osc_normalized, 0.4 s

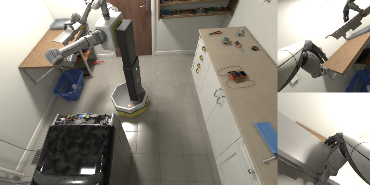R 662 -90 1167, 26 1 -97, 97 0 26, 104, tips 7 -23 128, 26 116 132, 7 114 134, -11 115 130. L 518 271 1085, 61 -22 -76, -72 26 -65, 21, tips 16 -32 134, 26 -69 135, 7 -69 135, -11 -43 71. Base. Camera -713 1248 2017, 25 -58 -78, -95 -30 -9

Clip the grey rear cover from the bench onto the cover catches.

[-0.003, 0.002, -0.041, 0.000, 0.000, 0.000, -1.00, 0.000, 0.000, 0.000, 0.000, 0.000, 0.000, 0.000, 0.000, 0.000, 0.000, 0.000, 0.000, 0.000, 0.000, 0.000, 0.000, 0.000, 0.000, 0.59, 0.000, 0.000, 0.000, 0.000, 0.000, 0.000, 0.000, 0.000, 0.000, 0.000, 0.000, 0.000, 0.000, 0.000, 0.000]
